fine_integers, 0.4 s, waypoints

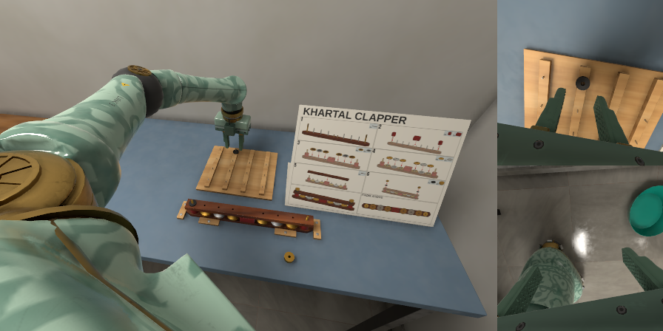R 47 -493 764, -1 0 -100, -72 -69 1, 110. L 525 509 881, 0 1 -100, 49 -87 -1, 40. Base. Head 43 46. Camera 116 55 1402, 51 48 -72, 68 -73 0
4740,-49270,76432,28872,-12319,-158,11000,52550,50878,88068,-30317,-7996,1,3992,0,0,0,7519,7977

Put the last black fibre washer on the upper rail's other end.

4745,-49263,76427,28873,-12319,-154,11000,53575,51303,87150,-30018,-8906,-110,3992,4,-1,0,7501,7978
